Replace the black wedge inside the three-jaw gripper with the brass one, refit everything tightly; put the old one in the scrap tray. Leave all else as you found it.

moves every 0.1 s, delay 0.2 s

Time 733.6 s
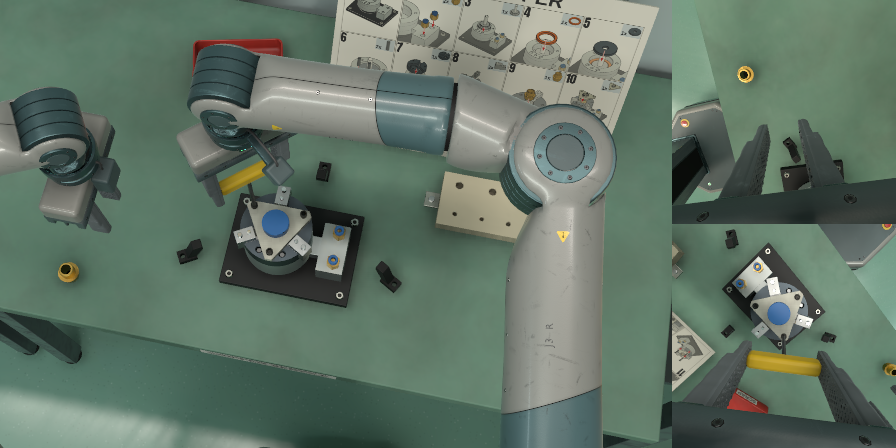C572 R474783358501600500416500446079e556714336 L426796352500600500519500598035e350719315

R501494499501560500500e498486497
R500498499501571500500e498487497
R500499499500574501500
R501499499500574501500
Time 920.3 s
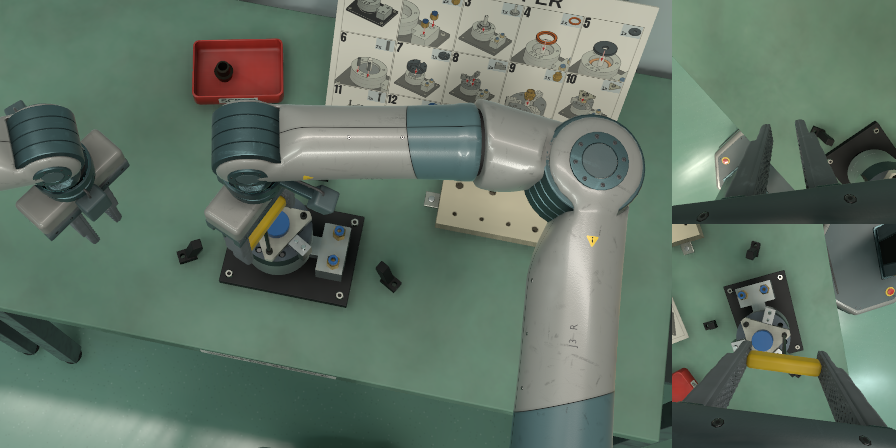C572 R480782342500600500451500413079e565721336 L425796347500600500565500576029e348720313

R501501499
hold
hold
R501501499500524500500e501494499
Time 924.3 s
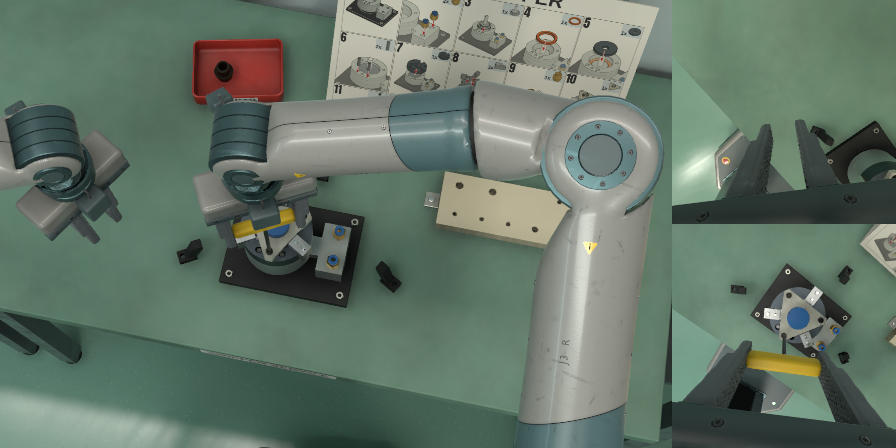C572 R480782342500600500591500541079e561693329 L425796347500600500565500576029e348721313

R501500499500426500500
R501499498500425500500
R501499499500425500500e503520506
R501499499500425500500
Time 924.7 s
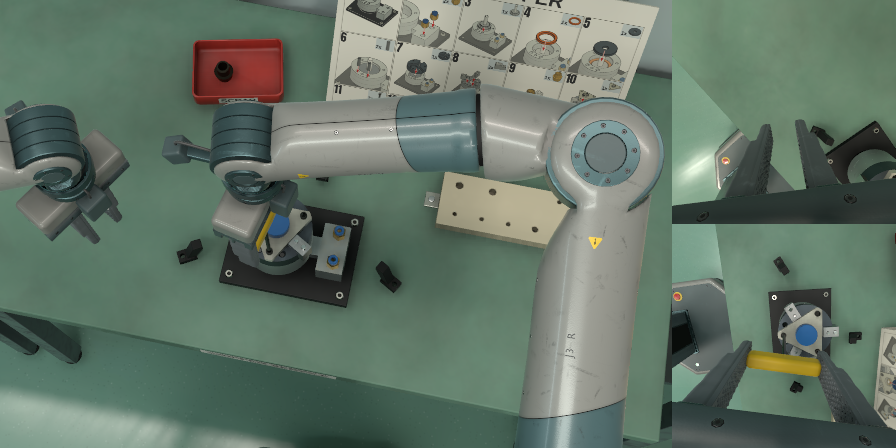C572 R480782342500600500528500596079e563700332 L425797347500600500565500576029e348721313

R501499499500425500500
R501500498500426500500
R501499499500426500500e501517504
R501499499500426500500
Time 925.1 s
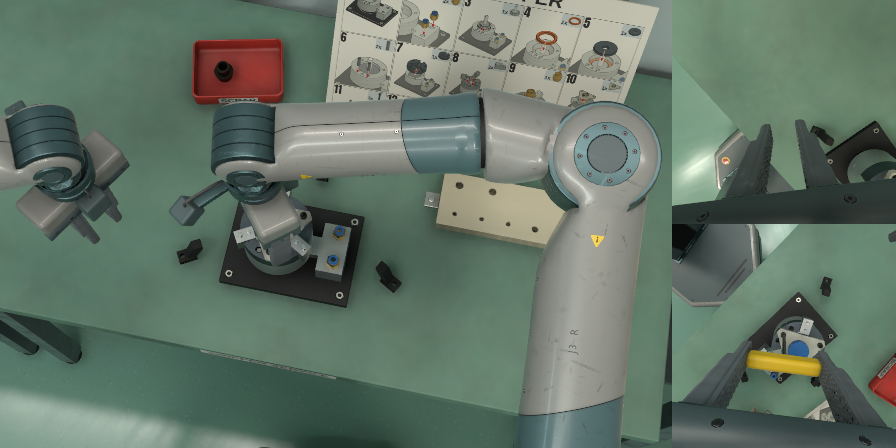C572 R480782342500600500444500583079e564707333 L425796347500600500565500576029e348720313

R501499499500425500500
R501499499500425500500e500514503
R501499499501426500500
R501499499501428500500
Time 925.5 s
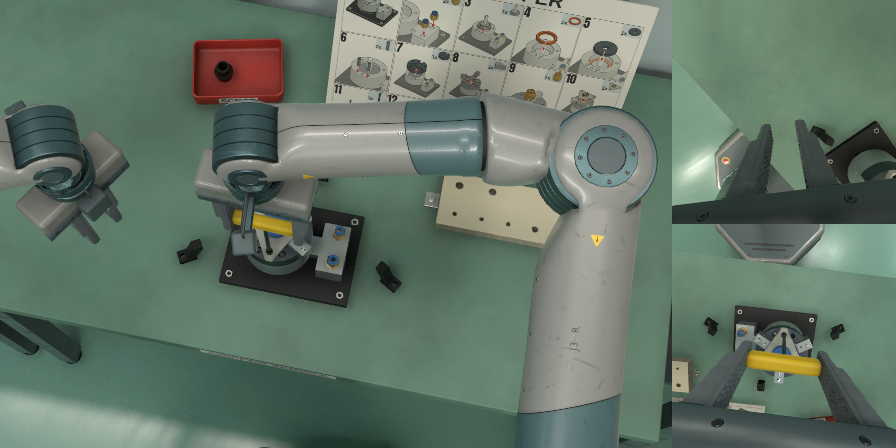C572 R480782342500600500401500511079e565712335 L425797347500600500565500576029e348721313

R501499498501429500500
R501500499501433499500
R501503499500452499500
R501507499500474499500
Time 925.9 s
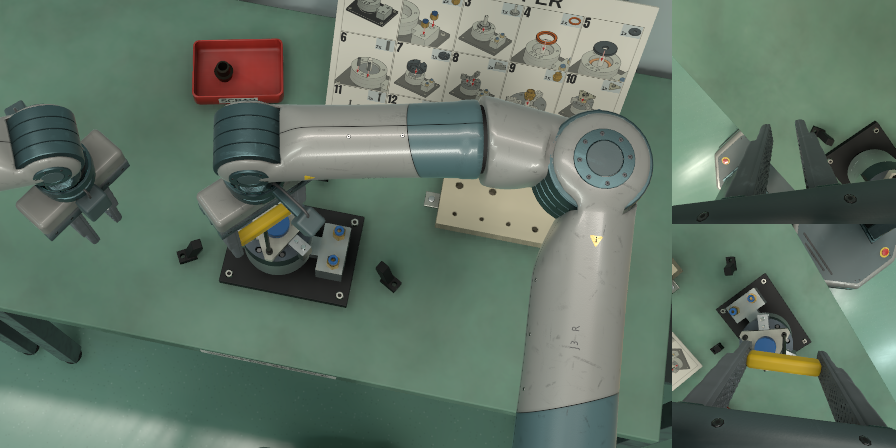C572 R480782342500600500426500433079e565717335 L425796347500600500565500576029e348721313

R501506499500491500500
R501504499
hold
hold
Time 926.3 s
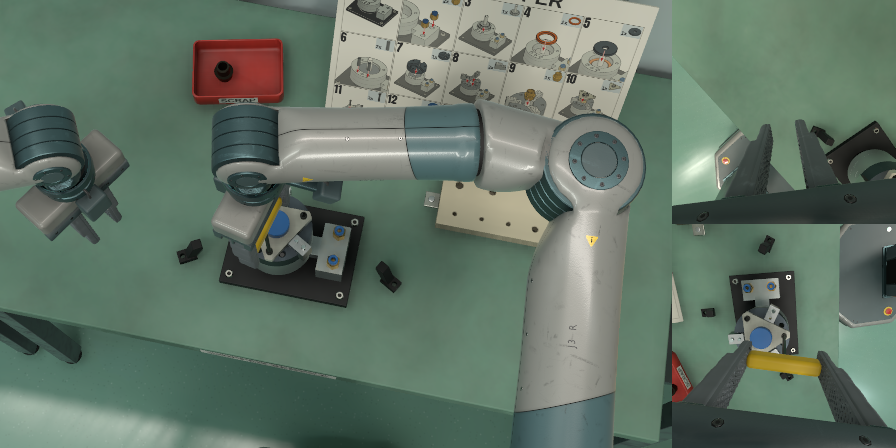C572 R480784342500600500461500408079e565720336 L425796347500600500565500576029e348721313

R501501499501524500500e501494499
R501501499500548500500
R501501499500567500500
R501501499500572500500
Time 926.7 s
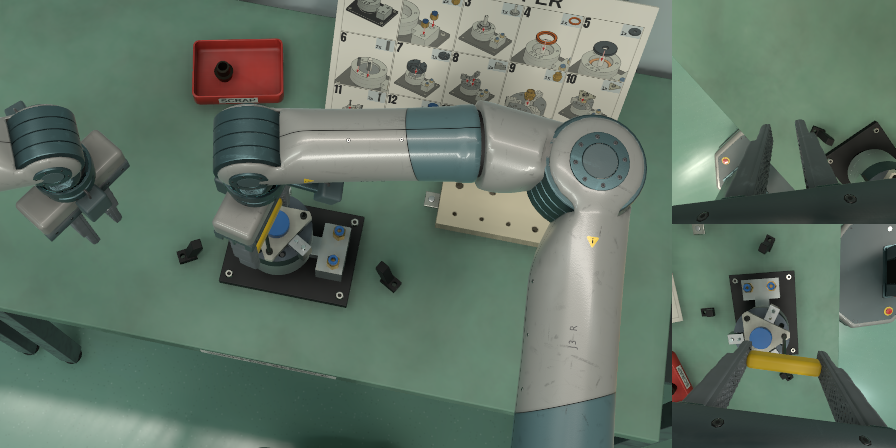C572 R480784342500600500460500408079e565720336 L425796347500600500565500576029e348721313

R501501499500573500500
R501501499501574500500e500489498
R501501499501574500500
R501501499501574500500
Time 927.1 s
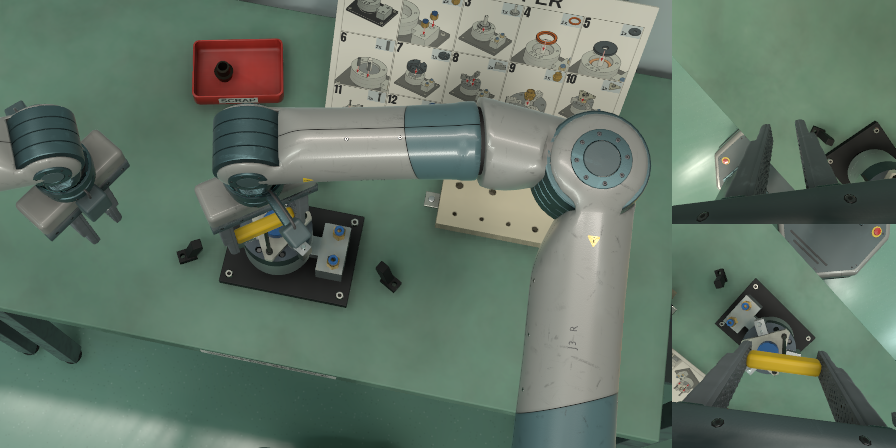C572 R480784342500600500410500457079e565716335 L425797347500600500565500576029e348721313

R501501499500574500500e500486497
R501501499500574500500
R501501499500574500500
R501501499501574500500
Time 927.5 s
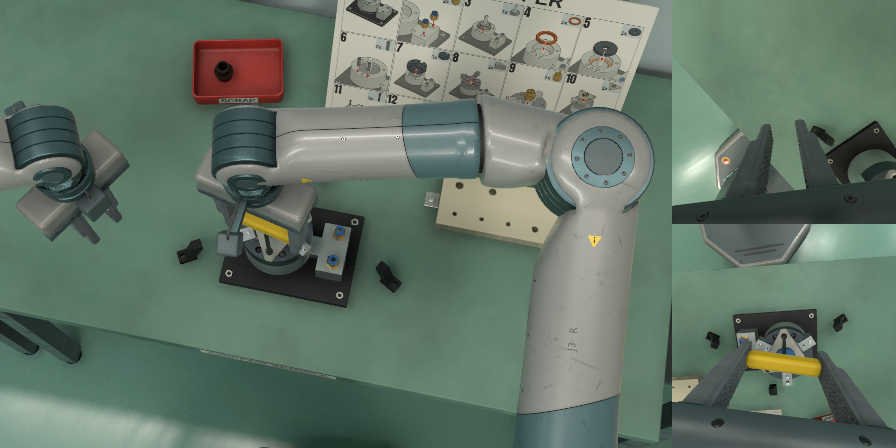C572 R480784342500600500413500549079e564712335 L425796347500600500565500576029e348721313

R501501499501575500500
R501501499501575500500e497484496
R501501499501574500500
R501501499501574500500
